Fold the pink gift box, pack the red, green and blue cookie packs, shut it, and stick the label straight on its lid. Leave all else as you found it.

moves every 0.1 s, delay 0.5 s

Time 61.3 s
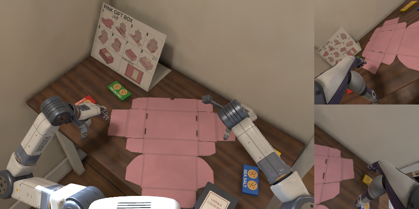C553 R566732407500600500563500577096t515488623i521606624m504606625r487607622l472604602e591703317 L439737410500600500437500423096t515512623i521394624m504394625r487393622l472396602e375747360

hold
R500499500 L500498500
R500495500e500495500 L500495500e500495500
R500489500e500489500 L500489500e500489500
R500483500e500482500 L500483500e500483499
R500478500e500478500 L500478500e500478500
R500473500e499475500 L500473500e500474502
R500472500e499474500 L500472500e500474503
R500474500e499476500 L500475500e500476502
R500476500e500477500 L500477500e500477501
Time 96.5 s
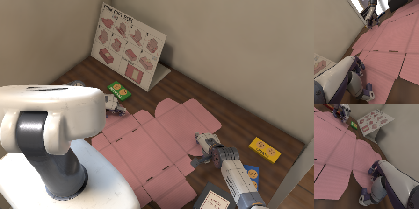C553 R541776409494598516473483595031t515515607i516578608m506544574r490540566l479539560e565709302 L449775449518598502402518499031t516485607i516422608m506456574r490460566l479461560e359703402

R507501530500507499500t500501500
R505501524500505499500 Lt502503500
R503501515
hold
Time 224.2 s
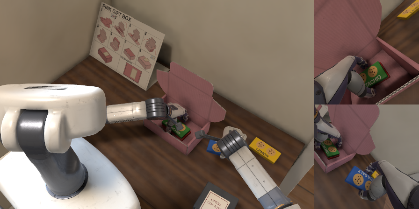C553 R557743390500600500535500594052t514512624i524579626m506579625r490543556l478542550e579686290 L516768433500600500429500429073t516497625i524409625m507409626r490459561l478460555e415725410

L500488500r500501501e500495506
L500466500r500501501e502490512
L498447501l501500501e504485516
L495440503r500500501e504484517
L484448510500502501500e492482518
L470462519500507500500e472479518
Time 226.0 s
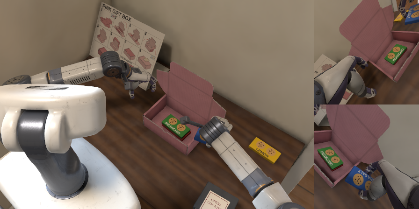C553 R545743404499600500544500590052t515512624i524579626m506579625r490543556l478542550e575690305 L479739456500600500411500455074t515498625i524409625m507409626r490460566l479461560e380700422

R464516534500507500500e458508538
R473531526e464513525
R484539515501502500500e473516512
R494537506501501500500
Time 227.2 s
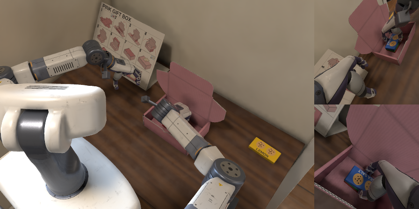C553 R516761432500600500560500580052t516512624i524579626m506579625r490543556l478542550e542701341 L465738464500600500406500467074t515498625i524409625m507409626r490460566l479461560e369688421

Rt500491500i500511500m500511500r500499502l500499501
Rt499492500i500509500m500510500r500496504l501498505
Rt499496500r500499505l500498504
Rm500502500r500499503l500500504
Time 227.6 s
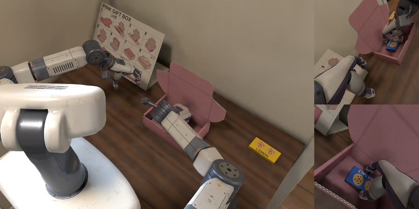C553 R515764433500600500560500580054t516510625i524580626m506579625r490543556l478542550e542702340 L465738464500600500406500467074t515498625i524409625m507409626r490460566l479461560e369688421

Rr500501504l500499504
Rr500500504l501499504
hold
Rr500500502
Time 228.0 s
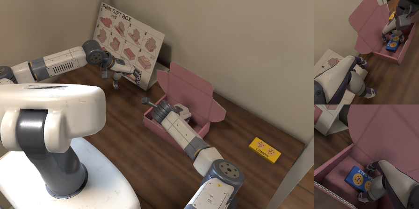C553 R515764433500600500560500580073t516502625i524590626m507590625r490541559l478540553e542702340 L465738464500600500406500467074t515498625i524409625m507409626r490460566l479461560e369688421

Rl500500501
R500497500r500499501
R500479500r500499501
R501458499e513482503
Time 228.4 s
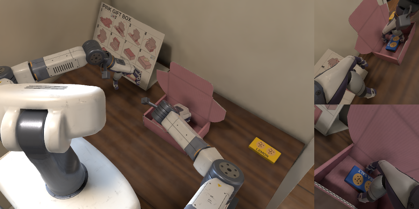C553 R516764432500600500560500580073t515502625i524591626m507591625r490541564l478539558e542702340 L465738464500600500406500467074t515498625i524409625m507409626r490460566l479461560e369688421

R505446495e520476500
R511449487500499500500e526478493 L500500500
R521463474500495500500e535485478
R531479463499491500500e542492463
R537490456499488500500e545494452
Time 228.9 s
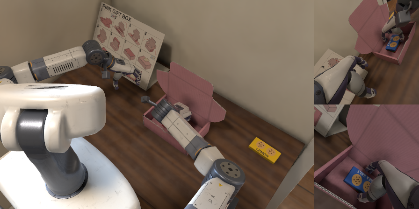C553 R516759433500600500560500580073t515503625i524591626m507591625r490540566l478539559e542701340 L465738464500600500406500467074t515498625i524409625m507409626r490460566l479461560e369688421

R538495455500486500500e543493447
R538496455500486500500
R538497455499486500500
R537496456499486501500 L500500500
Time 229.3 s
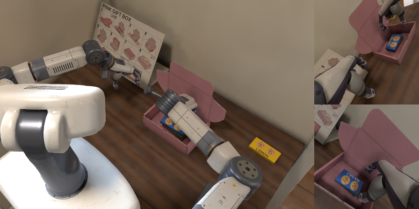C553 R521742426500600501557499582073t515503625i524591626m507591625r490540566l478539559e552693338 L465738464500600500406500467074t515498625i524409625m507409626r490460566l479461560e369688421

R538497455500486501500e526485439
R538496455500486501500
R535497458500487500500
R523497472500491500500
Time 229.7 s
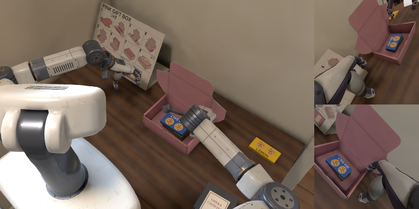C553 R535740409500600501542499591073t515503625i524591626m507591625r490540566l478539559e568691318 L465738464500600500406500467074t515498625i524409625m507409626r490460566l479461560e369688421

R510499488
hold
hold
hold
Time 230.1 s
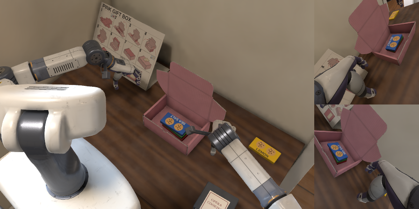C553 R550738392500600500524500597073t515503625i524591626m507591625r490540566l478539559e579686296 L465738464500600500406500467074t515498625i524409625m507409626r490460566l479461560e369688421

hold
Re501501501 Le500502501
R500499500e502504501 Le499505501
Re502508501 Le499509502
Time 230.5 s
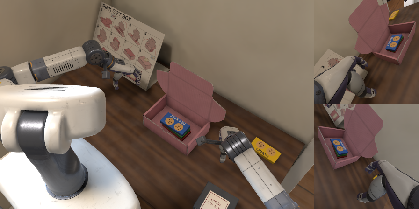C553 R554738387500600501518499598073t515503625i524591626m507591625r490540566l478539559e581683286 L465738464500600500406500467074t515498625i524409625m507409626r490460566l479461560e369688421

R500499500e502509501 Le499511502
Re502509501 Le500511502
R500501500
Re501504501 L500500500e500506501
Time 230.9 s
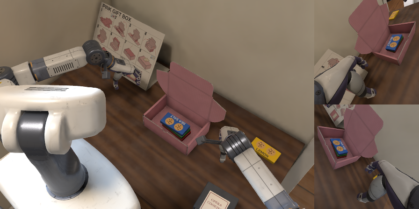C553 R554738387500600500519500598073t515503625i524591626m507591625r490540566l478539559e581683286 L465738464500600500406500467074t515498625i524409625m507409626r490460566l479461560e369689421

hold
hold
hold
hold
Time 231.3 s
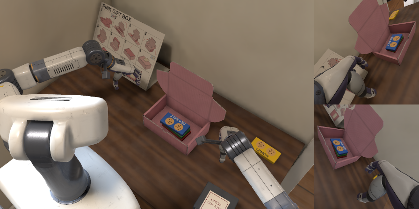C553 R554738387500600500519500598073t515503625i524591626m507591625r490540566l478539559e582686286 L465738464500600500406500467074t515498625i524409625m507409626r490460566l479461560e369692421

hold
R500500500e498508498
Re494521499
Re491531498
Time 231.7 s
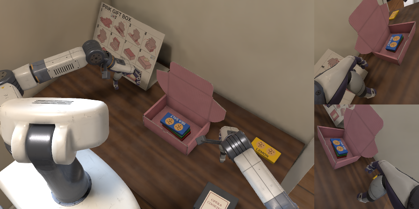C553 R554738387500600500519500598073t515503625i524591626m507591625r490540566l478539559e582687286 L465738464500600500406500467074t515498625i524409625m507409626r490460566l479461560e369694422

Re488536499
R500500500e486537500
Re484537502
Re482537504
Re480536505
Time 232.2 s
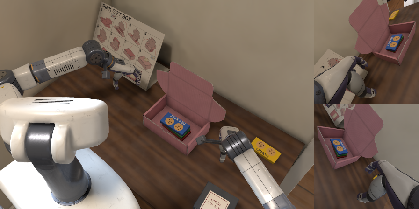C553 R554738387500600500519500598073t515503625i524591626m507591625r490540566l478539559e581690286 L465738464500600500406500467074t515498625i524409625m507409626r490460566l479461560e369694422

Re478536506
Re476535508
Re479529508
hold
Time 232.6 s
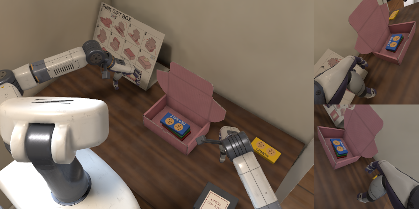C553 R554738387500600500519500598073t515503625i524591626m507591625r490540566l478539559e576704286 L465738464500600500406500467074t515498625i524409625m507409626r490460566l479461560e369694422

hold
R500500500
hold
hold
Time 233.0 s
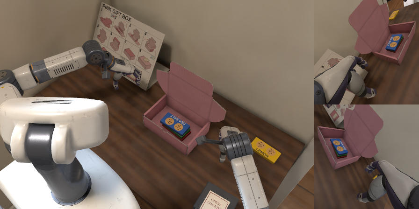C553 R554738387499600500519500598073t515503625i524591626m507591625r490540566l478539559e568718288 L465738464500600500406500467074t515498625i524409625m507409626r490460566l479461560e369694422

R497486502502502500500t500506500i500494500m500493500 L505501497498497499500t500494500i500507500m500507500
R494473505504504501500t500511500i500489500m500488500 L511501494496494497500t500489500i500512500m500512500
R492463507506505501500t500511500i500489500m500488500 L515502492495492496500t500489500i500512500m500512500
R491463507506505501500t500510500i500489500m500488500 L515502492495492496500t500490500i500512500m500513500
R491463506506505501500t500510500i500489500m500493500 L515503491495492497500t500490500i500510500m500506500
R492463506505505501500t500509500i500494500m500495500 L515502491495492497500t500491500i500505500m500506500
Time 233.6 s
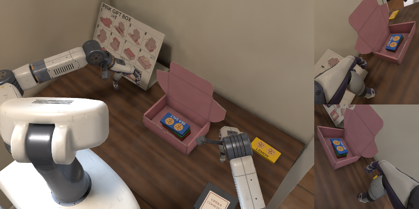C553 R554738387500600500519500598073t515503625i524591626m507591625r490540566l478539559e565722289 L465738464500600500406500467074t515498625i524409625m507409626r490460566l479461560e369694422

R492464506505505501500t500499500 L514502491496492497500t500500499m500503499
R492463507506505501500t500504499i500496499m500494499r500500499l501500499 L514502492496492496500t500496499i500504499m500507498r500500498l500500499
R490464509506505501500t500501499i500498499m500499499r500500501l501500500 L514503492495492496500t500499500i500501500m500502500r500500499l500501500
R490465512506505501500t500507499i500496499m500498499r500500499l500500499 L514503492495492496500t500494500i500503500m500502500l500500499
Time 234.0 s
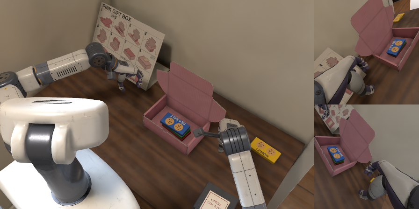C553 R551726390499600507524494597048t515514625i524578626m506577626r490540566l478539559e566720293 L470738462504600495409502458048t515486625i524423626m507423626r490460566l479461560e371697422

R489470518506505501500t500501500i500500501r500500501l500500501 L514502492495492497500t499498500i500499500m500499500r500500501l500500501
R489476524506505501500t500504500i500498500m500497500r500500499l500500499 L514503491495492497500t500497500i500502500m500501500l500499500
R489483529506505501500t500498501i500501501m500501501r500500501l500500501 L514503491495491497500t500501500i500499500m500499500l500500501
R489488532506505501500t500499501i500501500m500501501 L513505492496491496500
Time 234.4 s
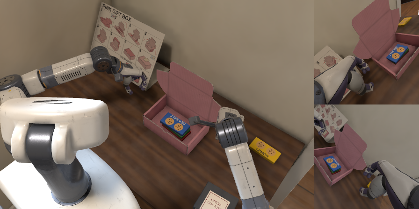C553 R548712392498599514531487594036t515520625i524571626m506571625r490540566l479539559e567717300 L476739458509599490414503449035t516480624i524429625m507430625r490460566l479461560e373700422

R489491534506505501500t500499500i500502500 L513506492496492496500
R488493536506505501500 L513508492495492496500
R488494536506505501500e488493524 L512510492495492497500
R488494535506506501500e494486521 L510513493495492497500
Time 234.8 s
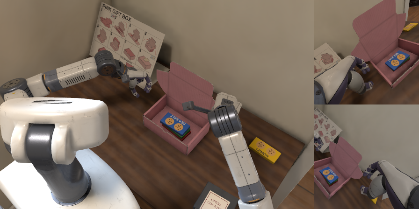C553 R545701397498598521537481591030t515524624i524569625m506569624r490540566l479539559e565713310 L481740455515598485419503441030t515476624i524431625m507431625r490460566l479461560e376705422

R489493535506506501500e494486520 L507515494496492497500
R489493535507505501500e489490521 L505517496496492497500
R488493535507505501500e484494523 L504518497495492496500
R488495535506505501500 L502518498495492496500
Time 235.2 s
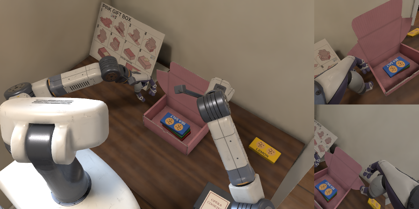C553 R540696412498595530543474586031t515524624i524570625m506570625r490540566l478539560e561711321 L487742451522596481428503431031t515476624i524430625m507430625r490460566l479461560e379709421

R490498536506505501500 L501516499
R492502535506505501500 L500513499
R496513529507505501500 L500512500
R500521522506505501500 L500512499
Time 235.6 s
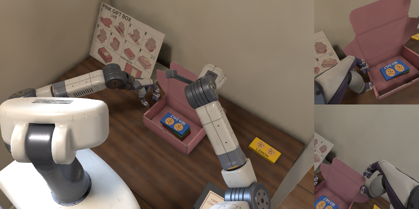C553 R535694426499593537550468581031t515524624i524570625m506570625r490540566l478539560e557706330 L490748449528593478436501423031t515476624i524430625m507430625r490460566l479461560e381714419

R503520513504504501500 L500512499
Lm499498501
Lt498495500i500502500m499501501r500500499l500500499
Lt499491499i499504499m500502500r500500497l501500497
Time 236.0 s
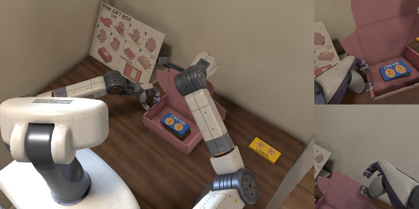C553 R531692439500590544556463575031t515524624i524570625m506570625r490540566l478539560e550704338 L491753449533591476441500419031t515476624i524430625m507431625r490460566l479461560e381718416

Lt499489498i499505499m500503500
Lr500500497l501499497
Lt498496499i500501500r500500497l501500497
R502501503 L499510498499500501500t497501500i501498500m500500501r500500497
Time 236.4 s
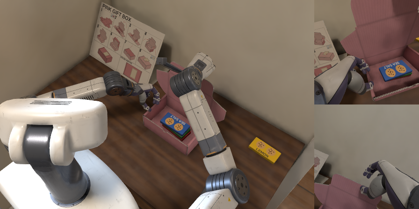C553 R531698445502587549560460569031t515524624i524570625m506570625r490540566l479539560e546708339 L491754449534591476441501419031t517477624i524430625m507431624r490460566l479461560e381718416

Lt497502501i501497501m500499502r500500497l500500498
Lt497503501r499499499
Lt497504501i500498501r499499500l500499500
Li500499500m500498502r500499502l500500502
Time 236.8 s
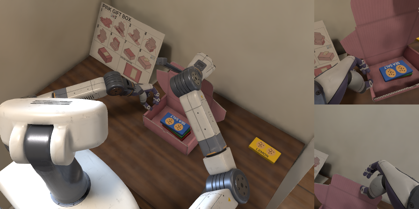C553 R531698445502587549560460569031t515524624i524570625m506570625r490540566l479539560e547708339 L491754449534591477441501419021t518470623i523435624m507433623r490460563l479461557e381718416

Lt497505501r500500502
R500504501t500501500i500499500m500499500 Li500499500r500500503l500501502
R499512500t500506499i500497499m500497499r500500499l500500499 Ll500500502
R499519500t500504500i500495500m500495500r499500500 Lr500500502
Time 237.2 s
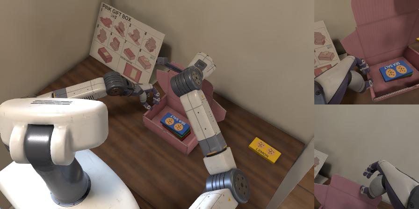C553 R532698446502587549560460569031t515524624i524570625m506570625r490540566l479539560e546708339 L491754449535591477442501419023t518470623i524432625m507433623r490459560l479460554e381718415

R499520500t500503500m500495500r499500500
R500516501t500502501i500497501m500496501r500500501l501500500
R500509501t500503500i500497500m500497500r501500500 Lt497505501
Rm500498499 Lr500500501l501501501
Rm500499500
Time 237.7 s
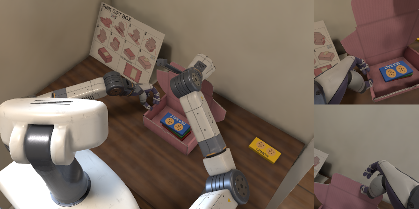C553 R531701445502587549560460569026t515527624i524568625m506568625r490540566l478539559e546709338 L491754449535591477442501419023t518470623i524431625m507433623r490459563l478460557e381718415

Rt500502499i500498499m500498499
Rt499501500i500498500m500498500
Rt499503500i500496500m500495500
Rt500502501
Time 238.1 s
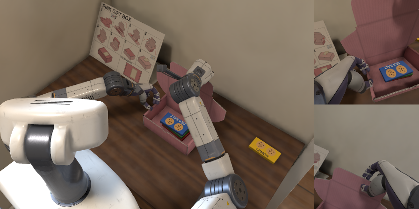C553 R531706445502587549560460569019t516530624i524564626m506563626r490540566l479539559e546712336 L491754449535591477442501419023t518470623i524431625m507433623r490459564l478460558e381718415

Rt500503500i500496500m500496500
Rt500504500i500496500m500495500
Rt500504500i500496500m500495500
Rt500504500i500495500m500495500
Rt500504500i500495500
Rt500501500i499499500m500499500
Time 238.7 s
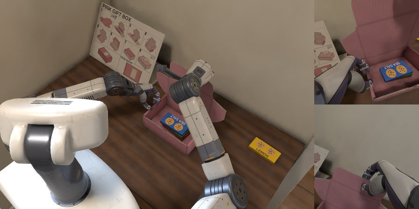C553 R531706445502587549560460569011t515533624i524560625m506559625r491540566l479539559e546712336 L491754449535591477442501419023t518470623i524431625m507433623r490460565l479461559e381718415

Rt501505498i499498498m499498498r499500499
Rt501510496i498496497m499496497r500500497l500500498
R498502498501500499500t501512496i499495498m499495497r500500497e503501497
R491503490504500496500t501510497m500495498r500500497l501500497e504508490
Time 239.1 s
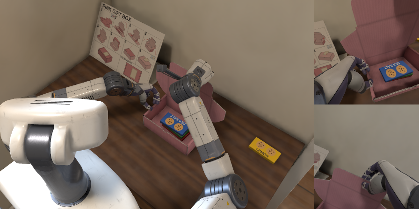C553 R531706445502587549560460569003t515537624i524556625m506553625r491540566l479539559e546712336 L491754449535591477442501419023t518470623i524431625m507433623r490460565l479461559e381718415

R484505482508500493500r500500497
R481509478511500490500r500500497l501501498
R482512479514500488500r500500497l500500498
R484516482515500487500
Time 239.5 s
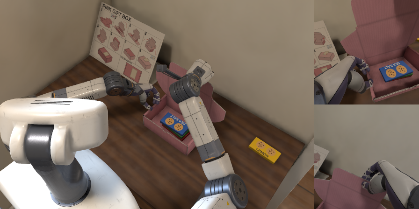C553 R531706445502587549560460569000t515538624i524554625m506552625r490540565l479539559e546712336 L491754449535591477442501419023t518470623i524431625m507433623r490460565l479461559e381718415

R488519486515500486500t500508497m499494497r500501497l500500498
R492523491515500486500e497521475
R495526496515500486500t499505498i498492497l500501498e497519477
R498530499515500486500e495518478
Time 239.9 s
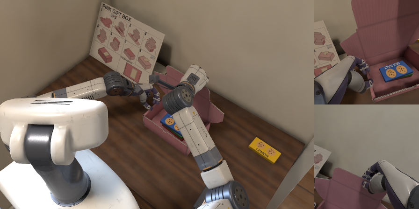C553 R526706440508582557556449565000t515539624i524555625m506552625r490540561l479539556e546717331 L491754449535591477442502419023t518470623i524431625m507433623r490460565l479461559e381718415

R501533502515500486500t498502500m500491496r499501499e493518481
R503534504514500486500i498491497l500501499e493515484
R505537506514500487500t499501499i499495498m500494497e493512489
R507541509514500487500t500500499i500499500m499497499r501500501l500500501e493508495
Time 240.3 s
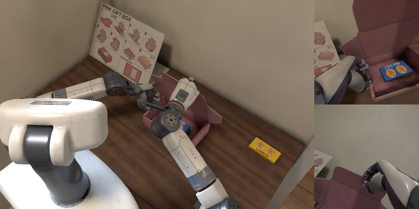C553 R521709434522565573545427552000t517542622i524557626m506554626r491541558l479540553e545726322 L491754449535591477442502419024t518470623i524431625m507432624r490460565l479461559e381718415

R508537510514500488500t501500499i500502500m499499499l500499501
R507532509511500490500t501499499i500505500m499501499
R507528509507499493500t501501499i500502500m499497498
R507525509503499496500t500499500i500503500m499496498
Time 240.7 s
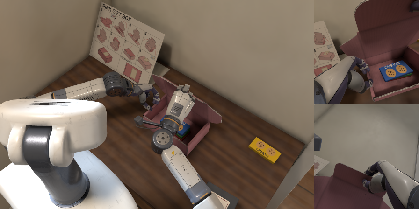C553 R520715432532542585530411534000t516544622i524558626m507556627r490541556l479541552e544732315 L491754449535591477442502419024t518470623i524431625m507431624r490460565l479461559e381718415

R506517507498500501500t500492501i500506500m499499497r499499502l501500502
R499504500491500507500t499488502i499505499m499495495r499500504l501498503
R494489494486500512500t499486501i499505499m499494494r500499503l501499505
R493478492483500514500t499494501i500502500m500494495r500500502
